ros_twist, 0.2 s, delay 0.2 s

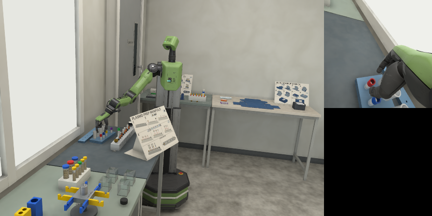R 615 -542 89, 8 -2 -100, 50 -86 6, 24, tips 15 20 124, 15 74 126, 6 43 74, -10 40 66. Base. Camera 2620 -275 803, -96 8 -25, 7 100 6

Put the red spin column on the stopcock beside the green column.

twist: {linear: {x: 0.000, y: 0.001, z: -0.072}, angular: {x: -0.01, y: 0.00, z: 0.07}}
gripper: {position: 0.007}
thumb: {thumb_x: 0.000, thumb_y: 0.040, thumb_z: 0.001}
index: {index_x: 0.003, index_y: -0.043, index_z: -0.002}
middle: {middle_x: 0.000, middle_y: 0.000, middle_z: 0.000}
ring: {ring_x: 0.000, ring_y: 0.000, ring_z: 0.000}
cmd_vel: {linear: {x: 0.000, y: 0.000}, angular: {z: 0.00}}
